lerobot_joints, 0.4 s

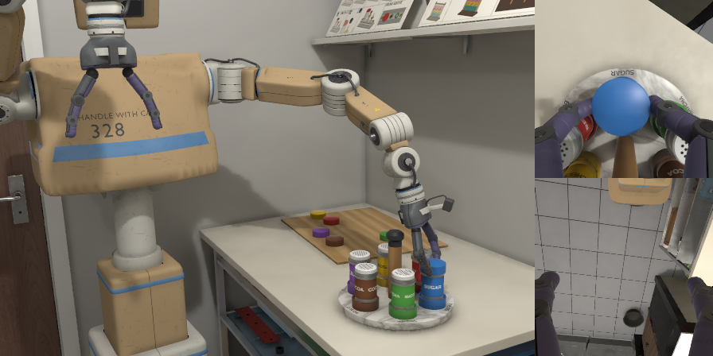R joints 141 -3 -120 69 -85 57 61, 393 -115 468, 0 0 -100, 0 100 0, 126, tips 0 -74 146, 0 74 147. L joints 85 45 -114 56 -52 -1 -134, 511 512 112, 27 16 -95, 50 -86 0, 47, tips 0 30 145, 0 -34 146. Torso joints 620. Base. Camera 1365 -341 568, -86 46 -21, 48 88 -4
{"right_j1.pos": 140.8, "right_j2.pos": -2.7, "right_j3.pos": -119.5, "right_j4.pos": 69.5, "right_j5.pos": -84.6, "right_j6.pos": 57.5, "right_j7.pos": 60.8, "right_grip.pos": 100, "right_thumb_x.pos": 0.0, "right_thumb_y.pos": -74.4, "right_thumb_z.pos": 146.1, "right_index_x.pos": 0.0, "right_index_y.pos": 73.6, "right_index_z.pos": 146.7, "left_j1.pos": 85.2, "left_j2.pos": 44.8, "left_j3.pos": -114.5, "left_j4.pos": 56.1, "left_j5.pos": -51.7, "left_j6.pos": -0.8, "left_j7.pos": -133.6, "left_grip.pos": 37, "left_thumb_x.pos": 0.0, "left_thumb_y.pos": 29.6, "left_thumb_z.pos": 145.1, "left_index_x.pos": 0.0, "left_index_y.pos": -34.1, "left_index_z.pos": 145.7, "t1.pos": 620.1, "forward.pos": 0.0, "left.pos": 0.0, "turn_left.pos": 0.0}

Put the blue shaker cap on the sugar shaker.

{"right_j1.pos": 141.0, "right_j2.pos": -2.8, "right_j3.pos": -119.6, "right_j4.pos": 69.4, "right_j5.pos": -84.7, "right_j6.pos": 57.7, "right_j7.pos": 60.7, "right_grip.pos": 100, "right_thumb_x.pos": 0.0, "right_thumb_y.pos": -74.4, "right_thumb_z.pos": 146.1, "right_index_x.pos": 0.0, "right_index_y.pos": 73.6, "right_index_z.pos": 146.8, "left_j1.pos": 85.2, "left_j2.pos": 44.9, "left_j3.pos": -114.5, "left_j4.pos": 56.3, "left_j5.pos": -52.0, "left_j6.pos": -0.4, "left_j7.pos": -133.6, "left_grip.pos": 34, "left_thumb_x.pos": 0.0, "left_thumb_y.pos": 31.2, "left_thumb_z.pos": 145.2, "left_index_x.pos": 0.0, "left_index_y.pos": -34.7, "left_index_z.pos": 145.7, "t1.pos": 619.5, "forward.pos": 0.0, "left.pos": 0.0, "turn_left.pos": 0.0}
